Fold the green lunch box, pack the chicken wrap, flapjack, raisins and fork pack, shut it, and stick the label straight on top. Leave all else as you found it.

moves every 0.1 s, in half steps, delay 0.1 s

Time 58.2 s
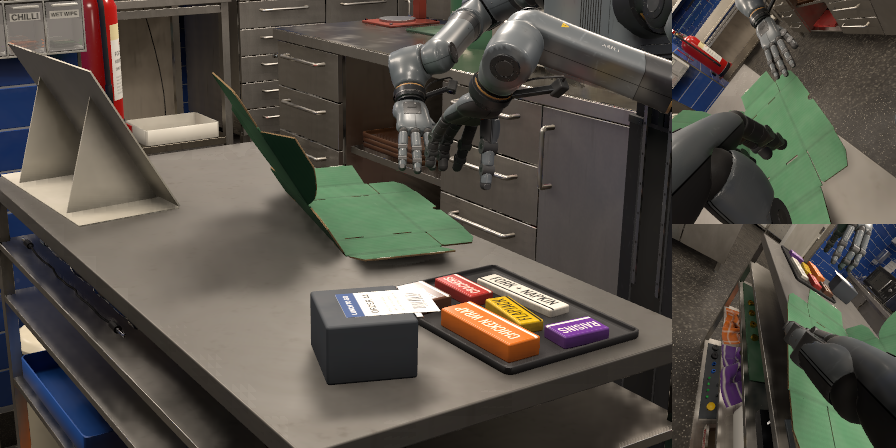C517 R543632759500599490499490401028t558603574i533642597m506653602r478644597e586567862 L551604653487599496535501406096t517513622i529395624m506393625r482393621e650577623

R502450501e499452502 L502450501e498456499
R502452501e499454502 L500450500e498456499
R500460500e500460500 L498460499e500458500
R498476499e501472498 L500476500e503466503
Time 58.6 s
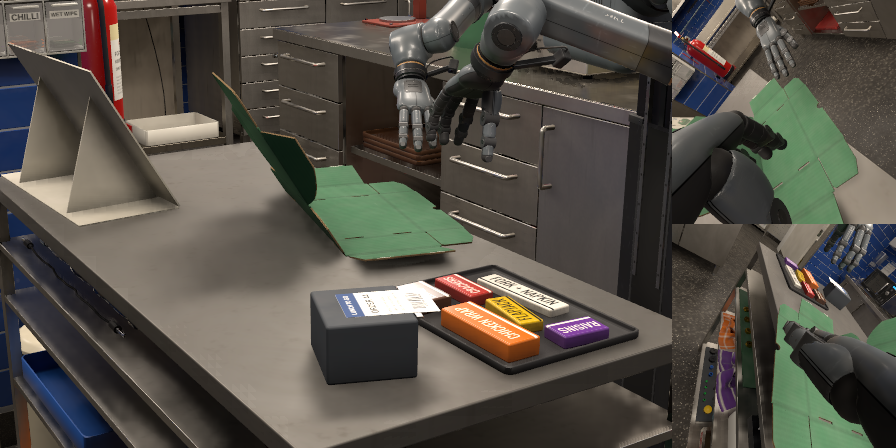C517 R543622759500599490499490401028t558603574i533642597m506653602r478644597e586557862 L552594653486599496535501406096t517513622i529395624m506393625r482393621e649567623

hold
hold
hold
R500498500
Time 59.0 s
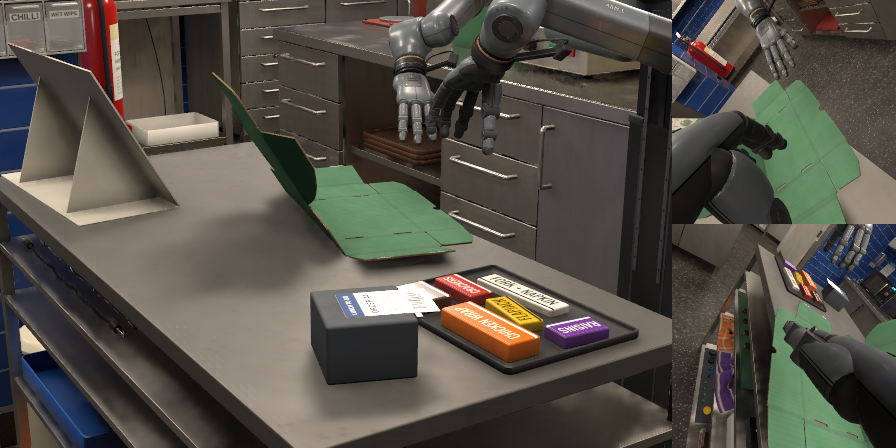C517 R543620759500599489499489401028t558603574i533642597m506653602r478644597e586553862 L552592653486599496535501406096t517513622i529395624m506393625r482393621e650563624

hold
L500500500
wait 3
R516516489 L477512523
R531534479502500501500 L455524543
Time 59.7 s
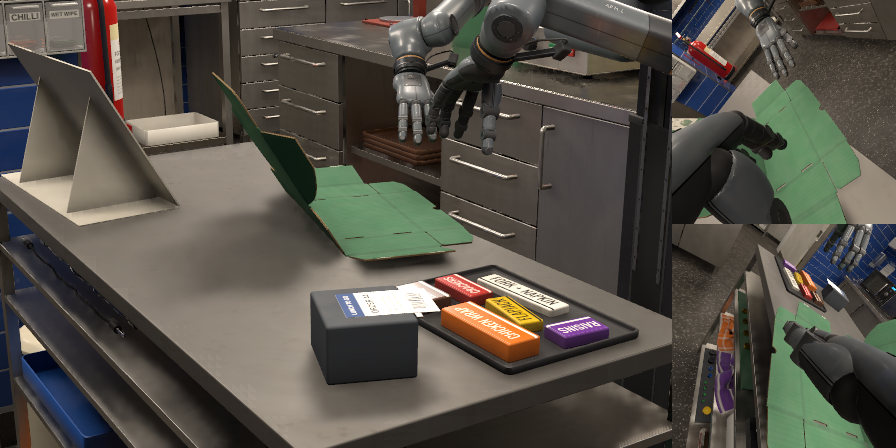C517 R543620759500599490499490401028t558603574i533642597m506653602r478644597e586553862 L551592654486599496535501406096t517513622i529395624m506393625r482393621e650563624

R538542473 L442528551
R537542475503500499500 L442530553
R537542475 L444530554
R539540476502500501500 L446528553
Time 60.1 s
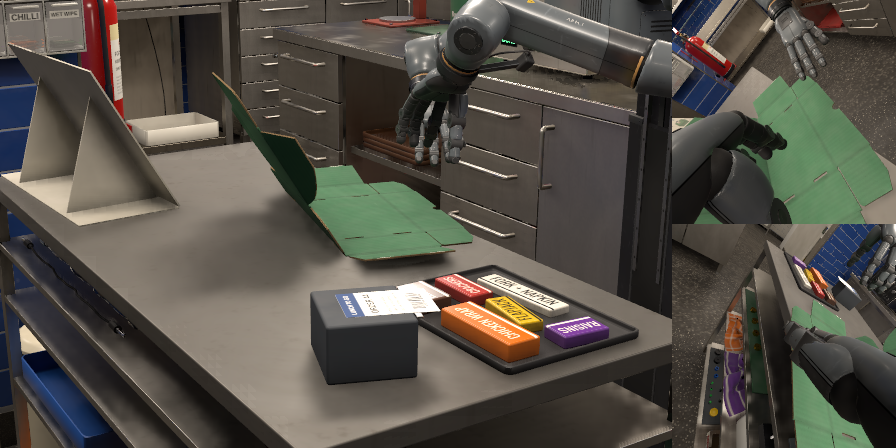C517 R551629754500600491499491400028t558603574i533642597m506653602r478644597e589562859 L539599665487599496535501406096t517513622i529395624m506393625r482393621e638567625

R539538476502500501500 L446528553
R534538478 L446530553
R526538481 L444530552
R517538486500498500500 L444530552
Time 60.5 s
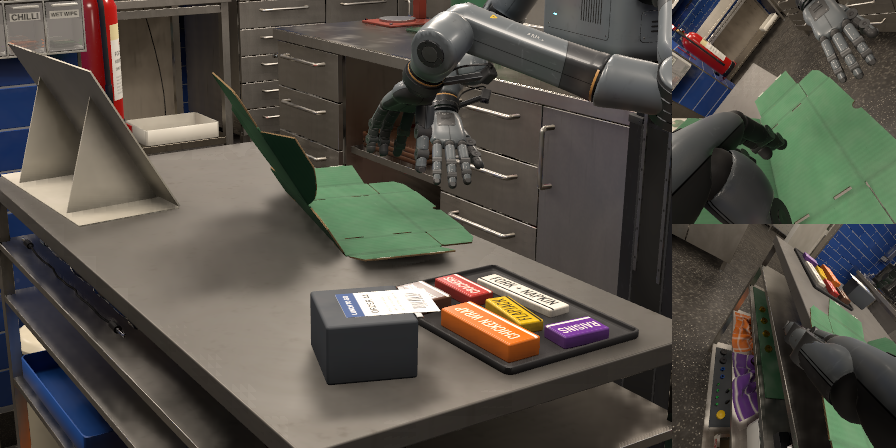C517 R559638749500600492499492400028t558603574i533642597m506653602r478644597e593571855 L528605676487599496535501406096t517513622i529395624m506393625r482393621e625572629

R508538492 L449530547
R502538495 L453534543
R502536496 L463542534
R501532498 L472552523
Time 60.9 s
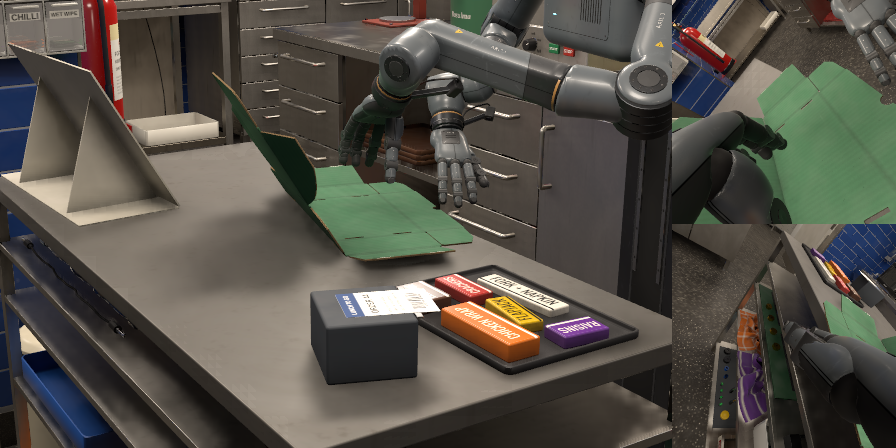C517 R560646747500600492500492400028t558603574i533642597m506653602r478644597e595576852 L517612686487599496535501406096t517513622i529395624m506393625r482393621e613576636

R497524497 L481560513
R492514494 L488564508
R485508495 L490568507
R483502495 L489566506
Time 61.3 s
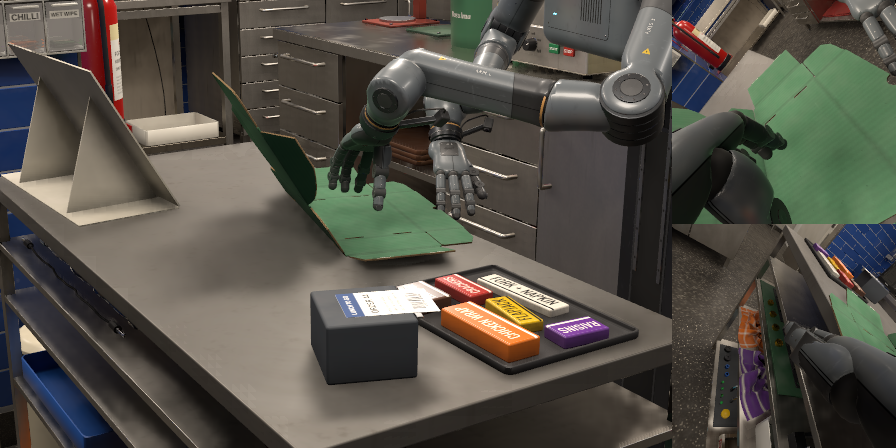C517 R559650746500600492500492400028t558603574i533642597m506653602r478644597e595579850 L513626689487599497535501406096t517513622i529395624m506393625r482393621e610579641

R481498494 L494552504
R481498494 L499534502
R481498494 L500528500
R483498495 L501526498
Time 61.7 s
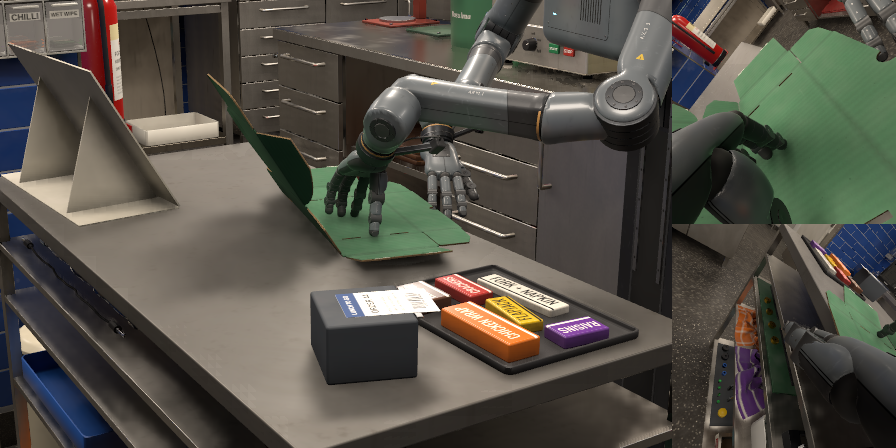C517 R555651745500600493500493400028t558603574i533642597m506653602r478644598e592579848 L511635690486599497535502406096t517513622i529395624m506393624r482393621e609582644

R486498496r500501499 L503524499
Rr500502498 L504522500
Rr500502497
Li500498499
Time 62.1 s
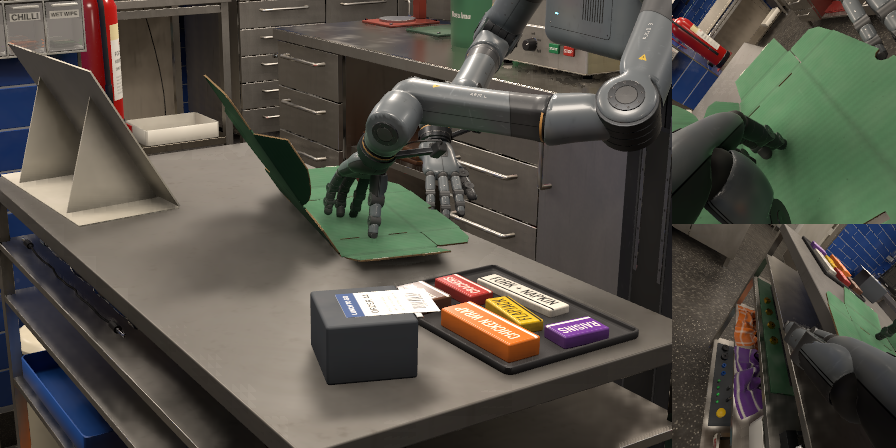C517 R554650744500600492502492400028t558603574i533642597m506653602r478643599e590579848 L511636690485599498536503407096t516514622i529395624m506393624r482393621e609582645

R490498498501504498500 Lm500501501
Rr500503496 Li500497499
Rr500504495 Lt502499500
hold
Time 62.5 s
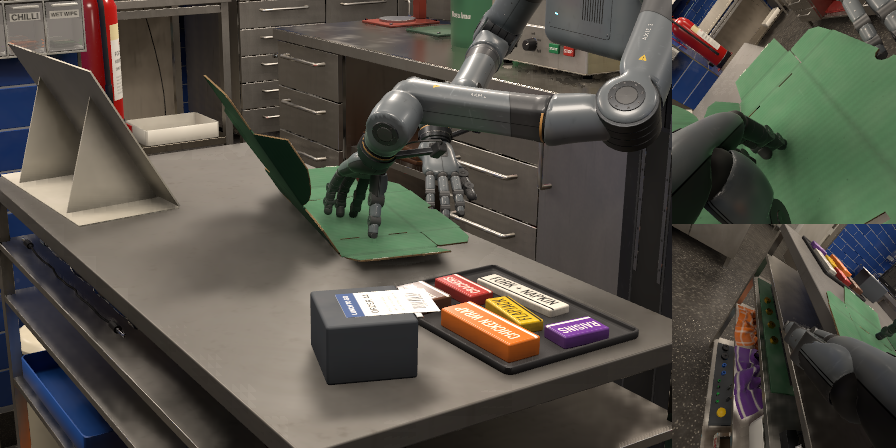C517 R554650745500600493501493400028t558603574i533642597m506653602r478642599e590579848 L511636690484599498536503407096t516514621i529395624m506393624r482393621e609582645

Rr500505495 Lt502498501i500497499m500501501
hold
hold
Li500500499
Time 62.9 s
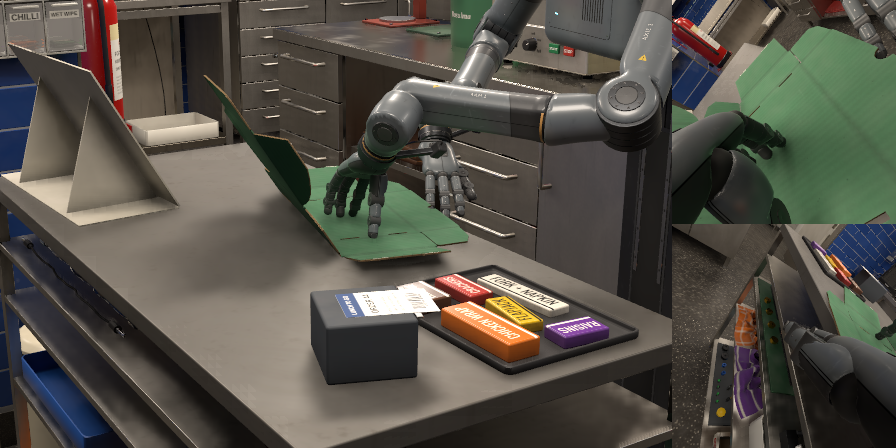C517 R554650745500600492501492400028t558603574i533642597m506653602r478645597e590579848 L511636690484599498536503407096t516514622i529392623m506393624r482393621e609582645

R489496495r500503496 Lt502498500i500501500
R480480496501500498500
R467462494501496498500e473490501 Lt503497501i500501501m500501502
R461450494501492498500
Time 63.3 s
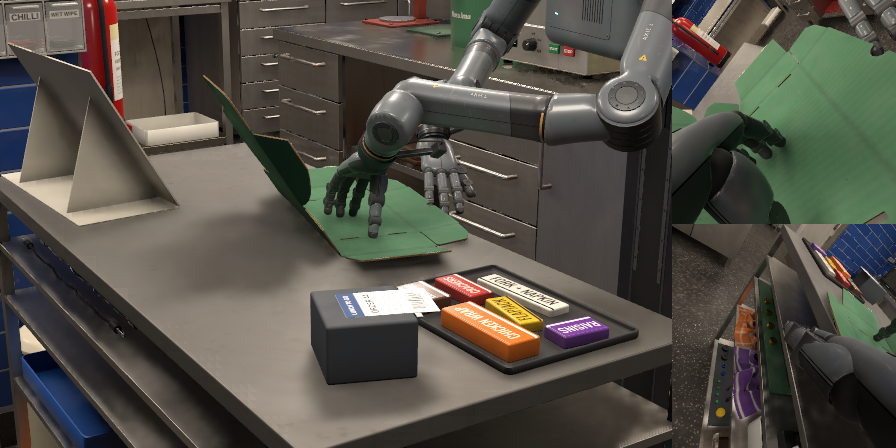C517 R553648745500600493503493400028t558603574i533642597m506653602r478644597e589579848 L511636690484599497536503407096t516514621i529392622m506392624r482393621e609582645

R461446494501490498500 Lt503495502i500502501
R458448492501490498500
R454454491499492497500 Lt503494502i500502501m500503501
R451460487498494499500r500503496
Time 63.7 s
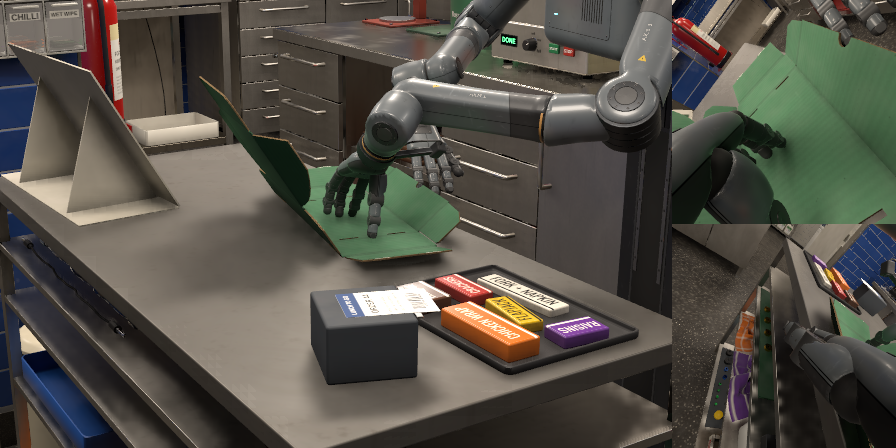C517 R546638744501600494512494401028t558603574i533642597m506653602r478644597e580574848 L511636690484599498536503407096t516513621i529393623m506391625r482393621e609583645

R447466486 Lt504493502m500504501
R446474485498500499500 Li500502501
R444482484r500502497 Lt504493502m500505501
R440494482 Lt504492502
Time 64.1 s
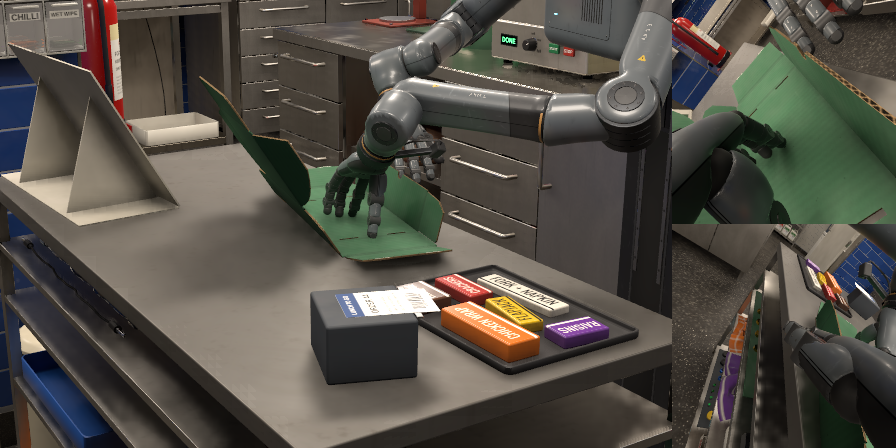C517 R536632741501600493515493401028t558603574i533642597m506653602r478645596e572573845 L511636690484599497536503407096t517513622i529393623m506391625r482393621e609582645

R440506482 Lt504493502i500502501m500506501
R444518484r500502498 Lt504494501
R449526486 Lt504495501
R465532491 Li500503501m500507502
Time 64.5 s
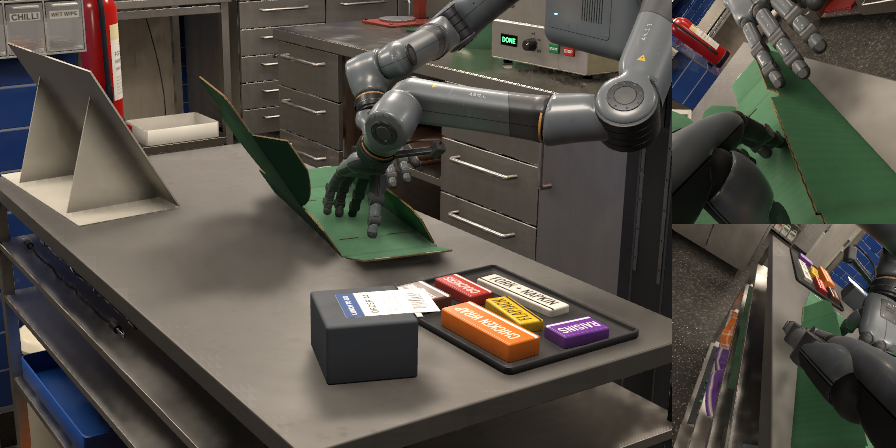C517 R525634738501600493516493402028t558603574i533642597m506653602r478646595e566575839 L511636690485599497536503407096t517513621i529393623m506391624r482393621e609582645

R478534495
R488534497r500499501 Lt503496501
R494536499 Lm500507501
R494530499r500497503
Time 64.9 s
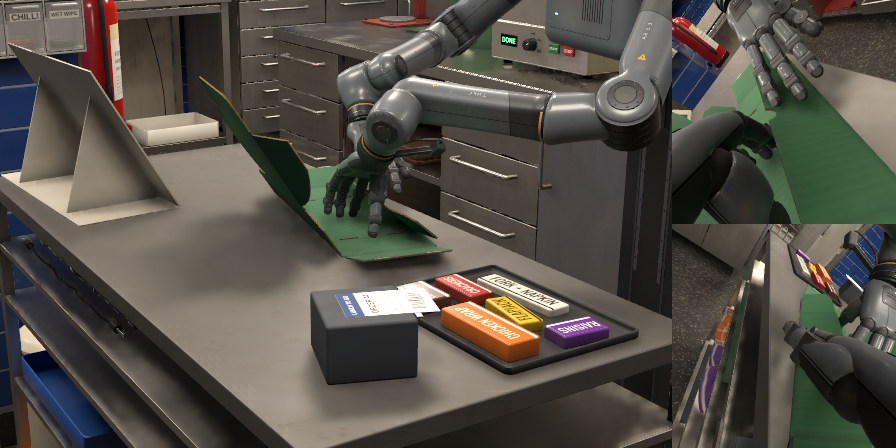C517 R522639737500599490516490402028t558603574i533642597m506653602r477650589e565577836 L511636690484599497535503407096t517512622i529394624m506393625r482393621e609582645

Rr501495507 Lm500506501
R493516495511502496500r501493510 L504524495
Rr501491512 Li500501500
Rr501490514
